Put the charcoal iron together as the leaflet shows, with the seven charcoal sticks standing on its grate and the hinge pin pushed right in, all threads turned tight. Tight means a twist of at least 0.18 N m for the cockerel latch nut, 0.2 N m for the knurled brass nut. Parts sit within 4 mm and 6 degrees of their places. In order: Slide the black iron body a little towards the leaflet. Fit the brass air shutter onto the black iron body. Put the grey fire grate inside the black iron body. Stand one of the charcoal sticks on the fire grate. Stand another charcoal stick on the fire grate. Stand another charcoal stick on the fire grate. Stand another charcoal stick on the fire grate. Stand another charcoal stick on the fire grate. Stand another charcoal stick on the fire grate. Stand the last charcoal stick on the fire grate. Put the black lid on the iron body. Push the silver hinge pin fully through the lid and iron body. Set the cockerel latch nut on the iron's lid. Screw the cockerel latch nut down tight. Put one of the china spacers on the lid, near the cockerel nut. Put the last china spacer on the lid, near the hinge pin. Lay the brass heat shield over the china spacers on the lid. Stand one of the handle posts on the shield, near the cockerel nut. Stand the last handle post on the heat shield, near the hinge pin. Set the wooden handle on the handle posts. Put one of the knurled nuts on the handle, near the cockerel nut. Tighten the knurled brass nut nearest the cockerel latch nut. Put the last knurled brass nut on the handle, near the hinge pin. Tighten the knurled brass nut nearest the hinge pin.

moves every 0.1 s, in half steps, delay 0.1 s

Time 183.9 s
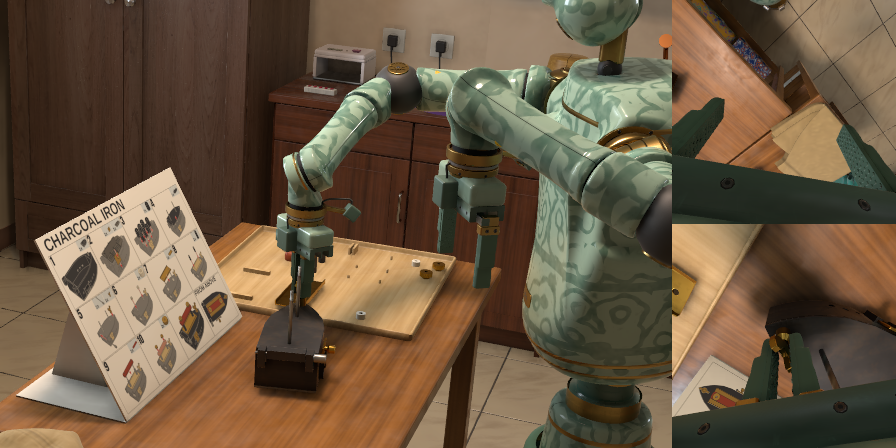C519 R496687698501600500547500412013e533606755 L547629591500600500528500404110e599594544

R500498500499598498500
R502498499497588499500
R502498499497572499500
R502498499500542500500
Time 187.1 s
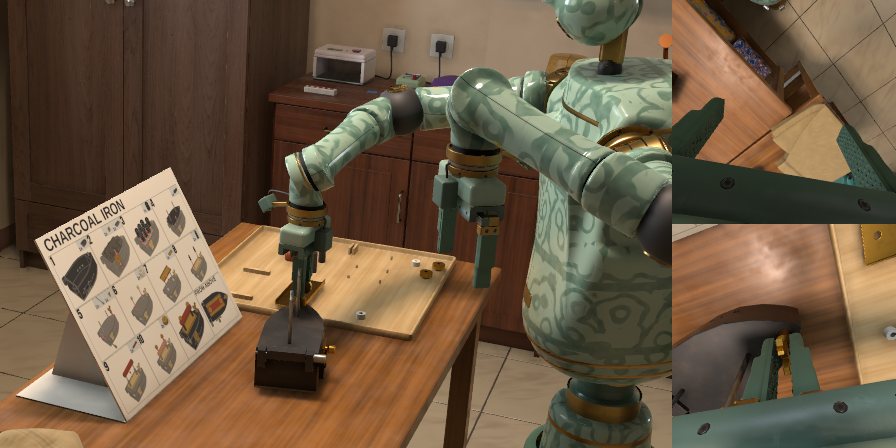C519 R495687698499600500540500592013e535618758 L547628591500600500528500404110e599593544

R502498499500558500500
R500498500499580498500
R500500500499594498500
R500500500499600498500
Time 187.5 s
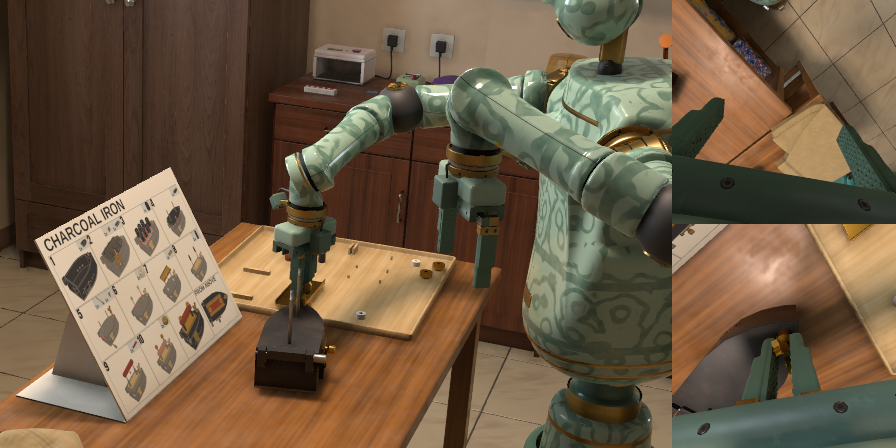C519 R496687698500600500571500571013e535616758 L547628591500600500528500404110e599593544

R502500499499602498500
R502498499500602500500e496476495
R499498498500600500500
R499498498497600499500
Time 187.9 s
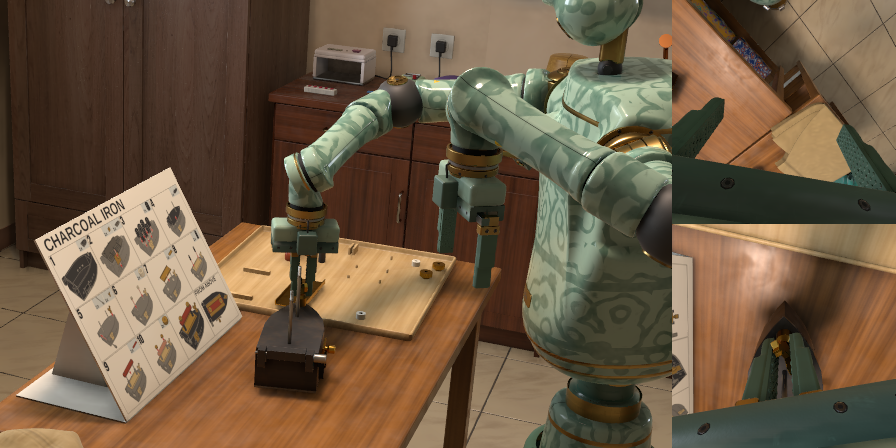C519 R496688698500600501600500503013e534612757 L547629591500600500528500404110e599594544

R500498500497600499500
R500498500499600498500
R500498500499602498500e497474490
R500500500500602500500
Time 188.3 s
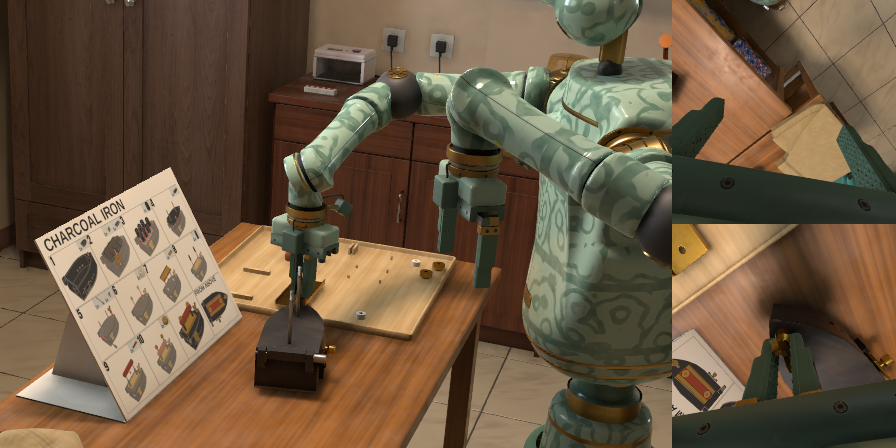C519 R496688698501600500576500435013e534609756 L547628591500600500528500404110e599594544

R500500500500602500500
R501500502499600498500
R500498500497598499500
R502498499499588498500
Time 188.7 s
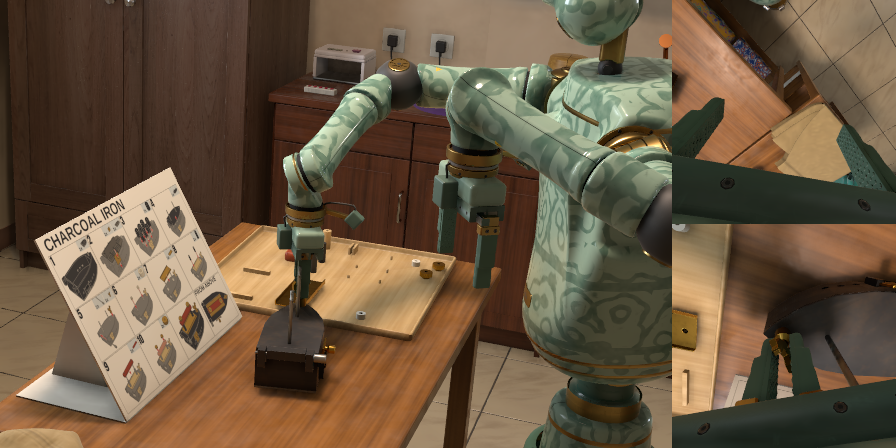C519 R495688698501600500511500401013e533604754 L547629591500600500528500404110e599593544

R502498499499572498500
R502498499500542500500e499486494
R502498499500514500533
hold
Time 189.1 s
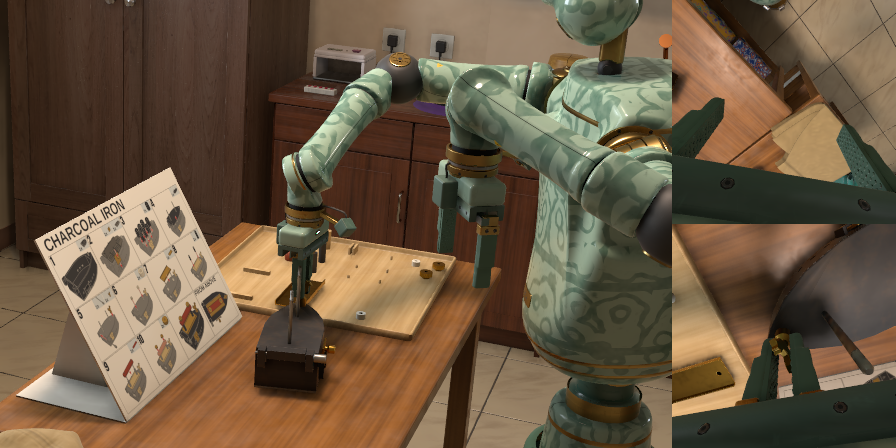C519 R496688698501600500460500408013e533601752 L547629591500600500528500404110e599594544

R500498500500492500500
R501500502500468500500
R501500502501440502500
R501500502501420502500
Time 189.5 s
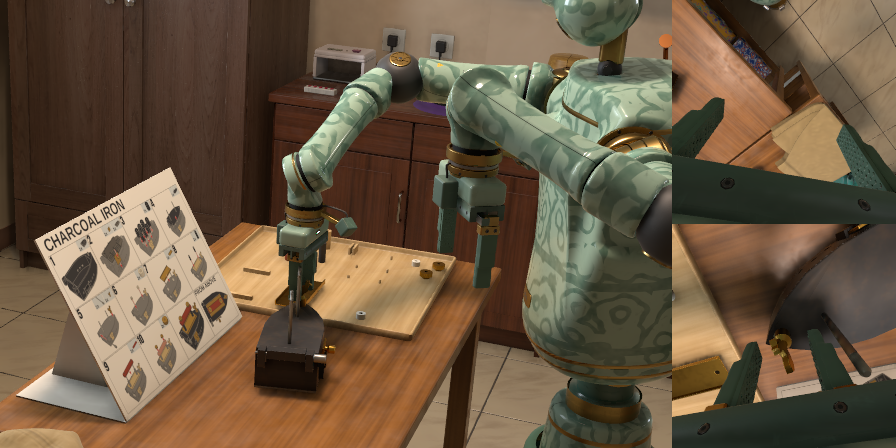C519 R496688698501600500469500405046e533601752 L547628591500600500528500404110e599594544

R500500500501406502500
R500500500501400502500e502518508
R501498502501400502500
R501498502500400500500
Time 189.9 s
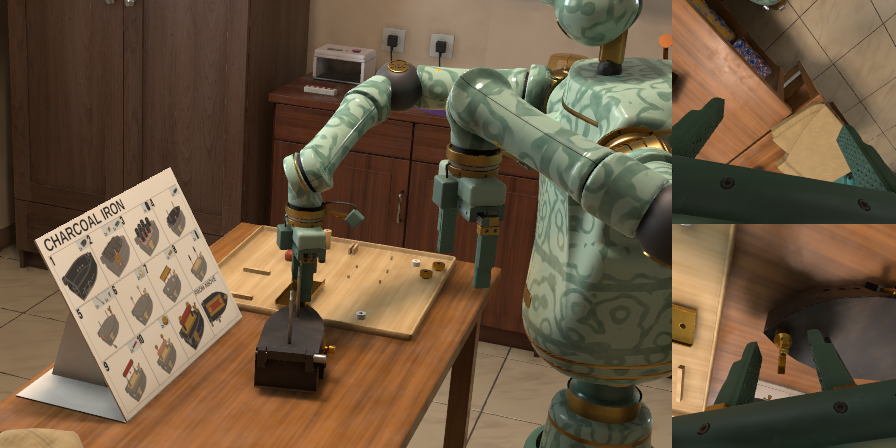C519 R495688698500600501534500406046e533606754 L547629591500600500528500404110e599594544

R500500500501400502500
R500500500501402502500
R503500501503402501500
R501500502501400502500e502512504
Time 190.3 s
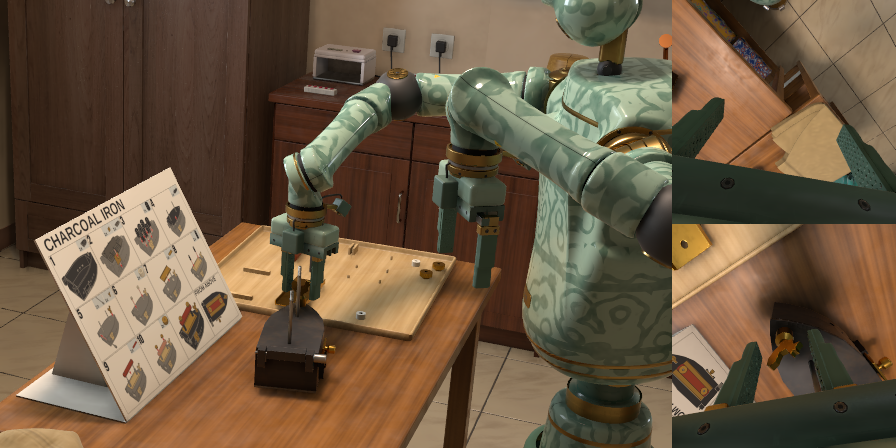C519 R495688698500600500588500453046e534610756 L547629591500600500528500404110e599594544

R500500500501400502500
R500498500501400502500
R502498499501400502500
R500500500501400502500
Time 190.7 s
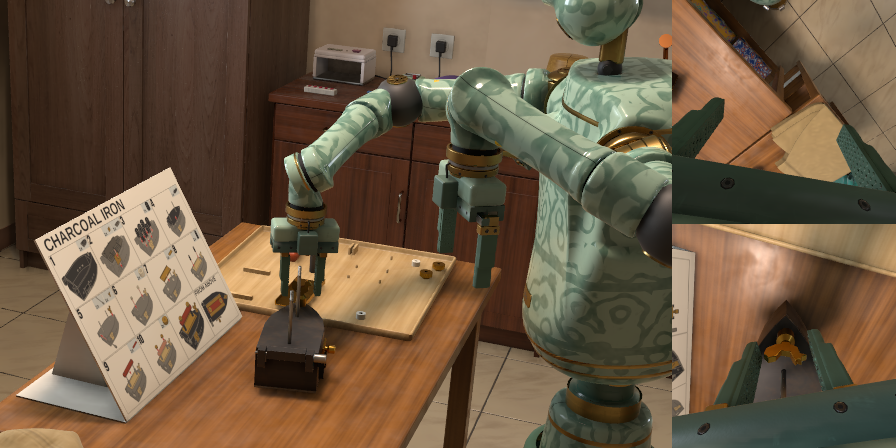C519 R495688698500600501597500526046e534614757 L547629591500600500528500404110e599594544

R500500500501402502467
R500500500501414502500
R500500500501430502500
R502500499500458500500
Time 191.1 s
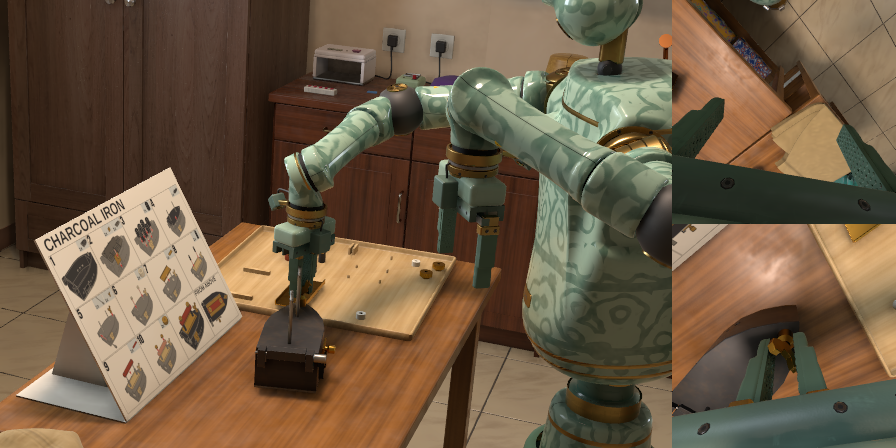C519 R495688698499600500557500582013e535618758 L547629591500600500528500404110e599594544

hold
hold
hold
hold
hold
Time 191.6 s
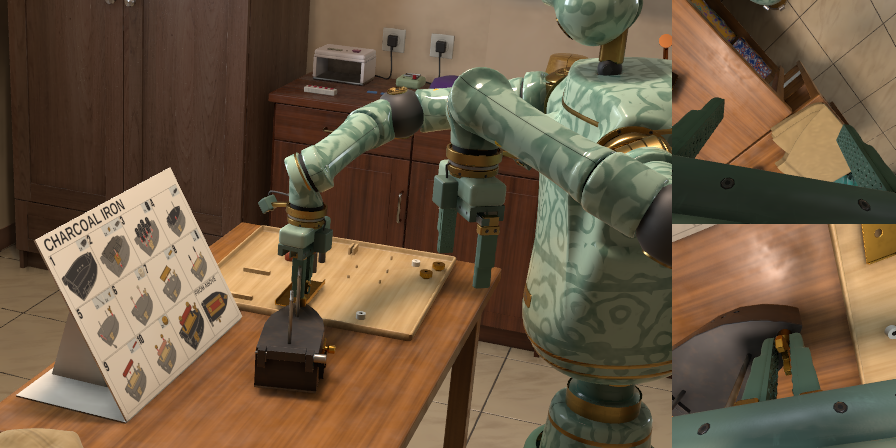C519 R495688698500600500541500591013e535619758 L547629591500600500528500404110e599594544

R501498502500530500500
R501498502500560500500
R500498500500582500500e496480495
R502500499499594498500
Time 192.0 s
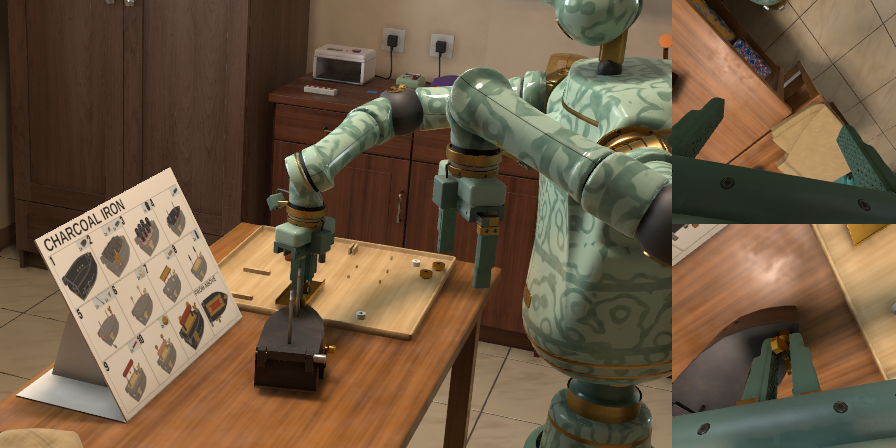C519 R496688698499600500565500576013e535618758 L547629591500600500528500404110e599594544

R500500500499598498497
R500500500499600498496
R500498500500600500500
R499500498500600500504e497476493
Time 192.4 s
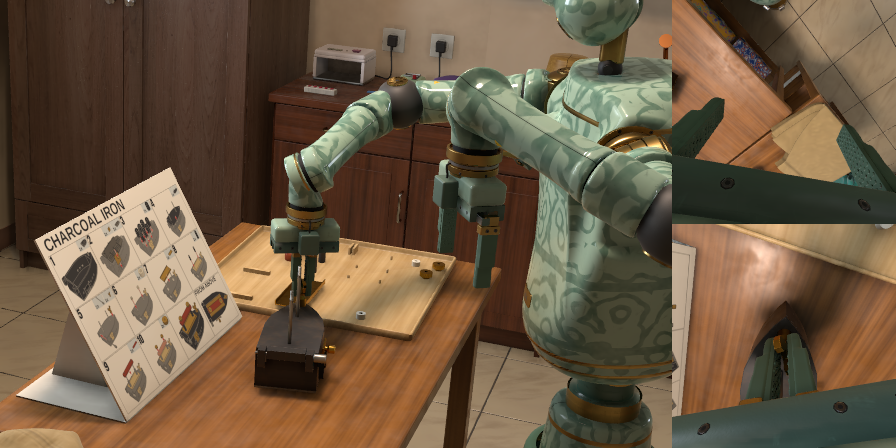C519 R496688698500600501599500512009e535614757 L547628591500600500528500404110e599594544

R499500498497600499500
R500498500499600498500
R501498502499600498500
R500498500500600500500
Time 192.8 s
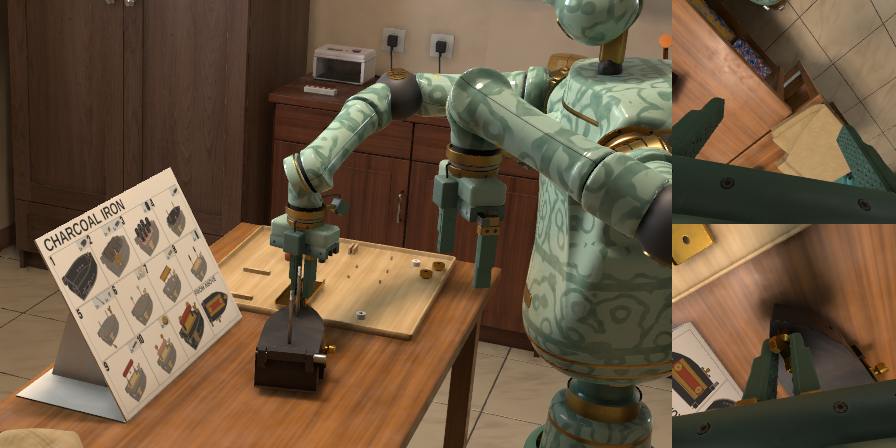C519 R496688698501600501582500442013e534610756 L547629591500600500528500404110e599594544

R500498500500600500500
R500498500499602498497e497476490
R500498500497600499496
R500498500497598499500
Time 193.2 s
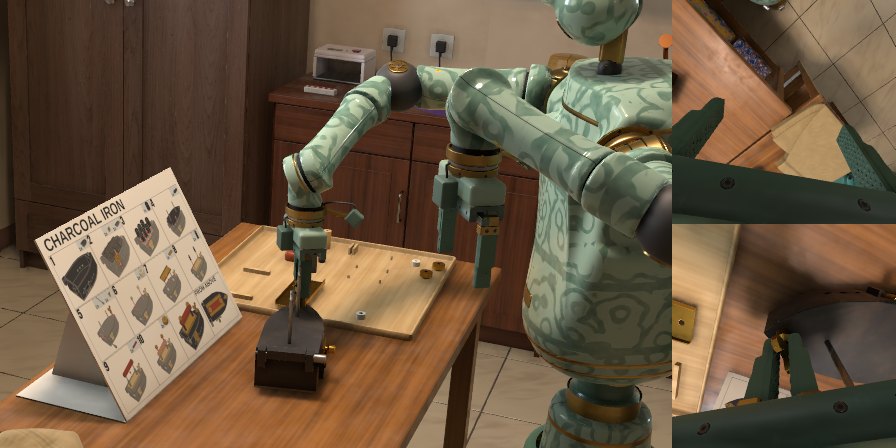C519 R496688698501600500520500402009e533605754 L547628591500600500528500404110e599594544

R500500500499588498504
R500500500500572500500
R502500499500542500500
R502498499500514500533
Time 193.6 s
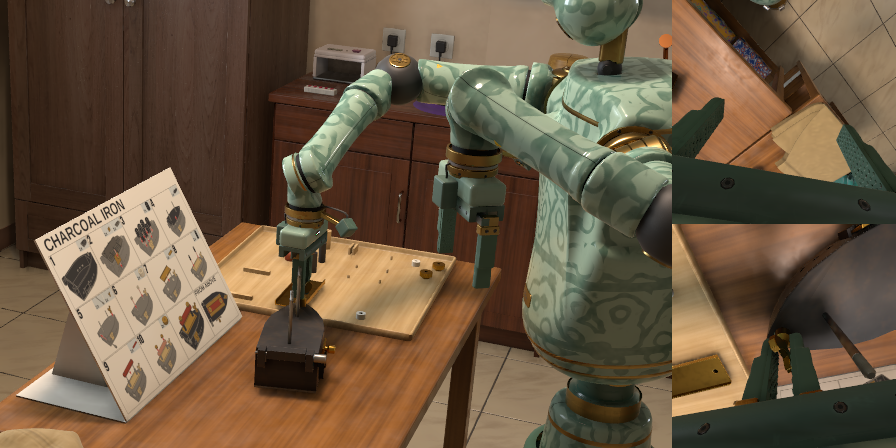C519 R495688698500600500462500407013e533602753 L547629591500600500528500404110e599594544

R502498499500500500500
R500498500500490500500
R501500502500468500500
R501500502500442500500e500510504
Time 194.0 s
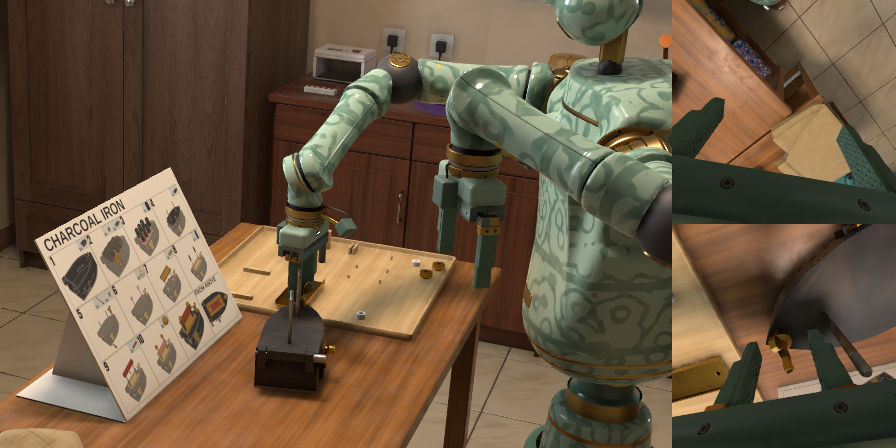C519 R495688698501600500465500406046e533602752 L547629591500600500528500404110e599594544

R501500502501420502500
R500498500501406502500
R502498499501402502500
R501500502501400502500
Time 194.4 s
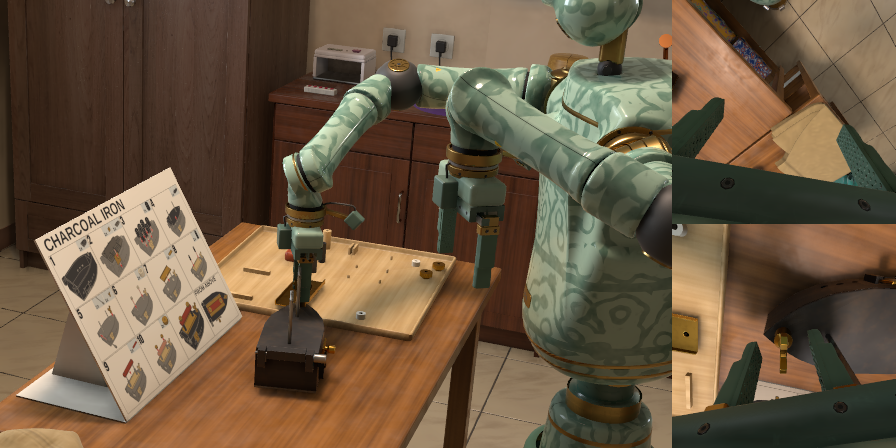C519 R495688698501600500525500403046e533605754 L547628591500600500528500404110e599594544

R501500502501400502500
R500500500501400502500e502514504
R502498499501402502500
R502500499503402501500
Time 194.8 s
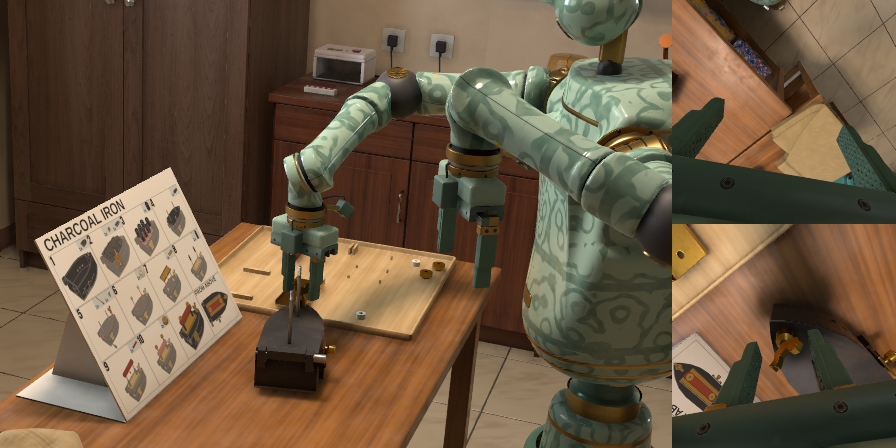C519 R495688698500600500584500446046e534609756 L547628591500600500528500404110e599594544

R500500500503400501500
R500500500501400502500
R499498503501400502500
R501500502501400502500
